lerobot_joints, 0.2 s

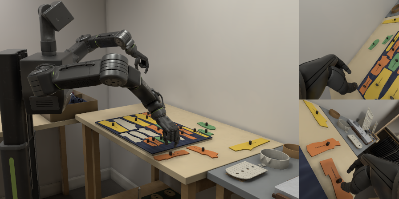R joints 107 29 -130 102 62 -72 121, 559 -182 907, 0 0 -100, 77 -64 0, 16, tips 12 19 104, 13 59 106, 5 36 63, -8 34 56, -18 33 50. L joints 145 74 -126 125 78 -81 66, 458 320 1121, 0 0 -100, -96 -30 0, 16, tips 12 -20 104, 12 -59 106, 6 -37 63, -8 -34 55, -18 -33 50. Torso joints 714. Base. Camera 404 -1548 1432, 5 97 -24, 100 -5 0
{"right_j1.pos": 107.1, "right_j2.pos": 29.3, "right_j3.pos": -129.7, "right_j4.pos": 102.0, "right_j5.pos": 62.3, "right_j6.pos": -72.1, "right_j7.pos": 121.3, "right_grip.pos": 19, "right_thumb_x.pos": 12.2, "right_thumb_y.pos": 19.5, "right_thumb_z.pos": 104.2, "right_index_x.pos": 12.9, "right_index_y.pos": 59.0, "right_index_z.pos": 105.6, "right_middle_x.pos": 5.0, "right_middle_y.pos": 36.2, "right_middle_z.pos": 62.8, "right_ring_x.pos": -8.2, "right_ring_y.pos": 33.7, "right_ring_z.pos": 55.6, "right_little_x.pos": -17.7, "right_little_y.pos": 32.8, "right_little_z.pos": 50.1, "left_j1.pos": 145.2, "left_j2.pos": 73.8, "left_j3.pos": -125.8, "left_j4.pos": 125.0, "left_j5.pos": 78.0, "left_j6.pos": -80.9, "left_j7.pos": 65.9, "left_grip.pos": 19, "left_thumb_x.pos": 12.3, "left_thumb_y.pos": -19.5, "left_thumb_z.pos": 104.5, "left_index_x.pos": 12.3, "left_index_y.pos": -59.1, "left_index_z.pos": 105.6, "left_middle_x.pos": 5.6, "left_middle_y.pos": -36.5, "left_middle_z.pos": 62.6, "left_ring_x.pos": -8.3, "left_ring_y.pos": -34.2, "left_ring_z.pos": 55.3, "left_little_x.pos": -18.1, "left_little_y.pos": -33.3, "left_little_z.pos": 49.5, "t1.pos": 714.2, "forward.pos": 0.0, "left.pos": 0.0, "turn_left.pos": 0.0}

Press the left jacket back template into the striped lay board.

{"right_j1.pos": 105.4, "right_j2.pos": 28.9, "right_j3.pos": -130.0, "right_j4.pos": 101.2, "right_j5.pos": 60.9, "right_j6.pos": -71.5, "right_j7.pos": 122.2, "right_grip.pos": 11, "right_thumb_x.pos": 12.2, "right_thumb_y.pos": 24.5, "right_thumb_z.pos": 104.2, "right_index_x.pos": 12.9, "right_index_y.pos": 53.0, "right_index_z.pos": 105.6, "right_middle_x.pos": 4.9, "right_middle_y.pos": 36.1, "right_middle_z.pos": 62.8, "right_ring_x.pos": -8.2, "right_ring_y.pos": 33.7, "right_ring_z.pos": 55.6, "right_little_x.pos": -17.5, "right_little_y.pos": 32.8, "right_little_z.pos": 50.2, "left_j1.pos": 145.2, "left_j2.pos": 73.9, "left_j3.pos": -125.7, "left_j4.pos": 125.1, "left_j5.pos": 78.0, "left_j6.pos": -81.0, "left_j7.pos": 65.8, "left_grip.pos": 19, "left_thumb_x.pos": 12.4, "left_thumb_y.pos": -19.4, "left_thumb_z.pos": 104.5, "left_index_x.pos": 12.2, "left_index_y.pos": -59.1, "left_index_z.pos": 105.6, "left_middle_x.pos": 5.5, "left_middle_y.pos": -36.6, "left_middle_z.pos": 62.7, "left_ring_x.pos": -8.3, "left_ring_y.pos": -34.3, "left_ring_z.pos": 54.8, "left_little_x.pos": -17.3, "left_little_y.pos": -33.3, "left_little_z.pos": 49.1, "t1.pos": 714.2, "forward.pos": 0.0, "left.pos": 0.1, "turn_left.pos": 0.0}
